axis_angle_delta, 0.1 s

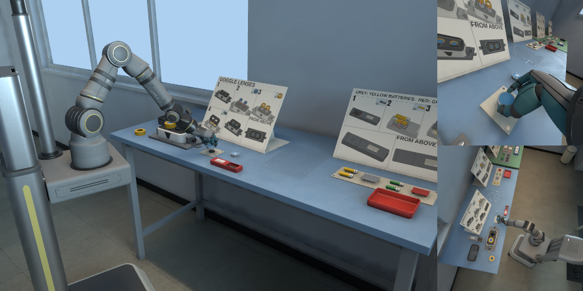R 551 -19 38, 41 27 -87, 55 -84 0, 19, tips 12 18 104, 13 61 105, 5 37 53. Base. Camera -140 -1248 586, 48 80 -37, 85 -52 -2

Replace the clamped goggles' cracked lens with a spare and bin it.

position: -1.0 3.8 3.0; rotation: 0.00 0.00 1.00 6.7; gripper: 0.3; thumb: 0.1 1.6 -0.4; index: 0.2 -1.6 -0.4; middle: 0.0 0.0 0.0
base: 0.0 0.0 0.0
